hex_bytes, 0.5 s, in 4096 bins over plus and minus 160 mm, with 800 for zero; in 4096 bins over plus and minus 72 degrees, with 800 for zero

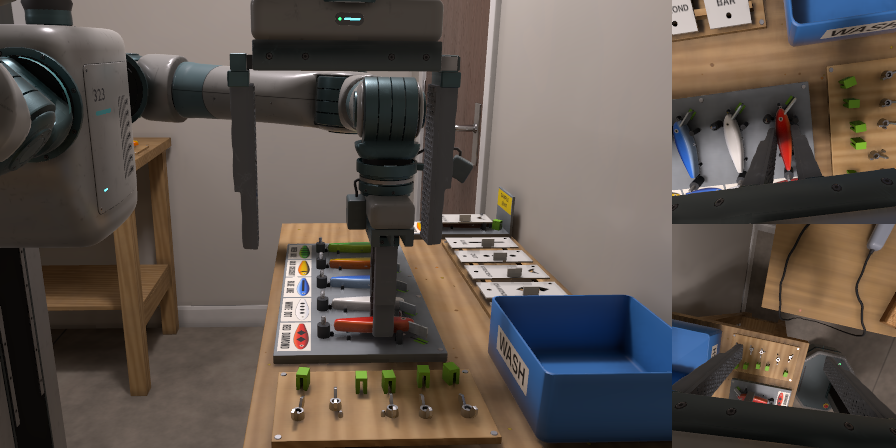R 6 134 442, 0 100 0, -99 0 -11, 128. L 58 325 679, 0 100 0, 5 0 -100, 23. Base. Camera 350, 0 28 96, 100 0 0

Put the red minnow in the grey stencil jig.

80080080080080080000080380183E800800800E02800800800
